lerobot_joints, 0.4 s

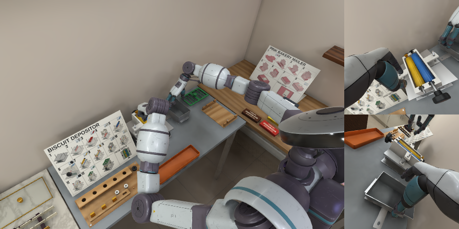R joints 80 32 -71 48 108 -74 -83, 847 -241 959, 7 -1 -100, 0 100 -1, 114, tips 21 -9 153, 34 125 155, 9 125 155. L joints 55 20 -36 103 18 -97 38, 748 74 1071, 2 3 -100, -100 -1 -2, 11, tips 21 -36 153, 23 -80 155, 9 -54 93. Torso joints 554. Base. Camera 27 564 2052, 50 -47 -73, -66 -75 4
{"right_j1.pos": 80.3, "right_j2.pos": 31.6, "right_j3.pos": -70.9, "right_j4.pos": 48.4, "right_j5.pos": 107.8, "right_j6.pos": -74.2, "right_j7.pos": -83.3, "right_grip.pos": 95, "right_thumb_x.pos": 21.3, "right_thumb_y.pos": -9.2, "right_thumb_z.pos": 153.2, "right_index_x.pos": 34.2, "right_index_y.pos": 124.8, "right_index_z.pos": 154.8, "right_middle_x.pos": 9.2, "right_middle_y.pos": 124.6, "right_middle_z.pos": 154.8, "left_j1.pos": 54.7, "left_j2.pos": 20.0, "left_j3.pos": -36.4, "left_j4.pos": 103.4, "left_j5.pos": 18.4, "left_j6.pos": -97.1, "left_j7.pos": 38.2, "left_grip.pos": 9, "left_thumb_x.pos": 21.5, "left_thumb_y.pos": -35.8, "left_thumb_z.pos": 153.3, "left_index_x.pos": 23.1, "left_index_y.pos": -80.4, "left_index_z.pos": 154.6, "left_middle_x.pos": 8.9, "left_middle_y.pos": -54.1, "left_middle_z.pos": 92.6, "t1.pos": 554.2, "forward.pos": 0.0, "left.pos": 0.0, "turn_left.pos": 0.0}

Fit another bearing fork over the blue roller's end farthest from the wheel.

{"right_j1.pos": 80.3, "right_j2.pos": 31.6, "right_j3.pos": -70.9, "right_j4.pos": 48.3, "right_j5.pos": 107.8, "right_j6.pos": -74.2, "right_j7.pos": -83.4, "right_grip.pos": 95, "right_thumb_x.pos": 21.4, "right_thumb_y.pos": -8.5, "right_thumb_z.pos": 153.8, "right_index_x.pos": 34.1, "right_index_y.pos": 124.4, "right_index_z.pos": 154.8, "right_middle_x.pos": 9.1, "right_middle_y.pos": 124.9, "right_middle_z.pos": 154.7, "left_j1.pos": 45.9, "left_j2.pos": 28.6, "left_j3.pos": -30.4, "left_j4.pos": 114.1, "left_j5.pos": 23.8, "left_j6.pos": -97.1, "left_j7.pos": 36.9, "left_grip.pos": 9, "left_thumb_x.pos": 21.5, "left_thumb_y.pos": -35.8, "left_thumb_z.pos": 153.3, "left_index_x.pos": 22.8, "left_index_y.pos": -80.8, "left_index_z.pos": 154.5, "left_middle_x.pos": 8.8, "left_middle_y.pos": -54.4, "left_middle_z.pos": 92.2, "t1.pos": 554.3, "forward.pos": 0.1, "left.pos": 0.0, "turn_left.pos": 0.0}
